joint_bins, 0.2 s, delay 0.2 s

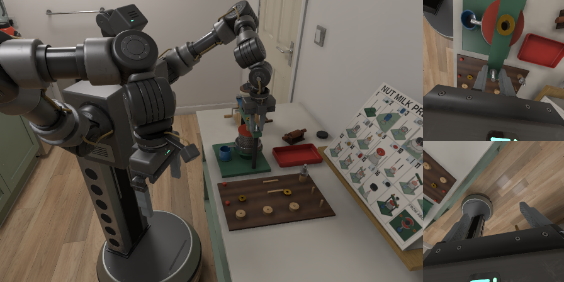R joints -17 142 34 109 -76 48 139, 423 -387 344, 0 0 -100, 0 -100 0, 110. L joints 127 18 -115 104 -69 31 116, 503 142 208, 0 0 -100, 85 52 0, 25. Torso joints 643. Base. Camera 686 -755 768, -31 77 -56, 93 36 -2

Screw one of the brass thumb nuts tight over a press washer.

127 128 128 127 128 128 127 255 129 117 132 117 125 135 129 59 128 128 128 128
